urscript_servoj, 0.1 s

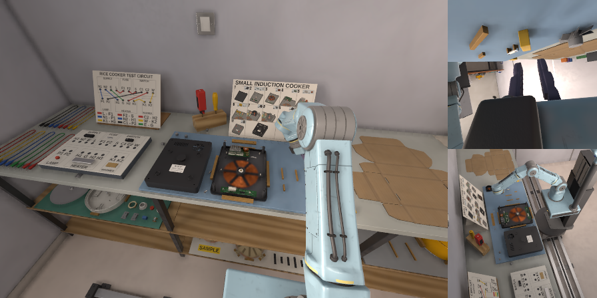R joints -5 46 -3 82 -64 101 -72, 580 -77 67, -40 -58 -71, 83 -56 0, 23. Torso joints 403. Base. Camera 23 198 597, 74 12 -67, 16 -99 0
servoj([-0.0860, 0.7978, -0.0470, 1.4290, -1.1174, 1.7656, -1.2512])
rq_move(174)
set_torso([0.403])
set_base([0.000, 0.000, 0.0000])

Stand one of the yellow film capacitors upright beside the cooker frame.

servoj([0.0490, 0.6959, 0.0750, 1.5206, -0.9241, 1.5223, -1.1824])
